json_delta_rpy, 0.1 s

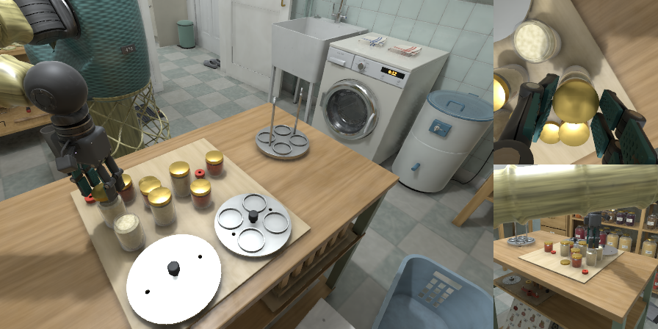R 679 -455 131, 0 0 -100, -92 -40 0, 51. Base. Camera 1171 -624 565, -41 64 -65, 82 57 3

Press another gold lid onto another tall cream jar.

{"arm": {"position": {"x": 0.5, "y": 0.1, "z": -6.8}, "grip": 0.38}}
